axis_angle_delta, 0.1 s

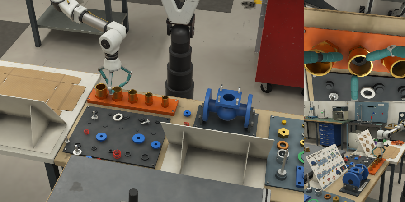R 389 -247 47, 0 0 -100, 42 91 0, 47, tips 0 -30 169, 26 15 168, -26 16 168. Base. Camera 2012 364 1445, -74 -19 -65, -24 97 -2

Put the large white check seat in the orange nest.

position: 0.3 0.1 0.7; rotation: -0.66 0.74 -0.11 0.1; gripper: 5.3; thumb: 0.0 -0.1 0.2; index: 0.4 0.2 0.4; middle: -0.3 0.2 0.4
base: 0.0 0.0 0.0
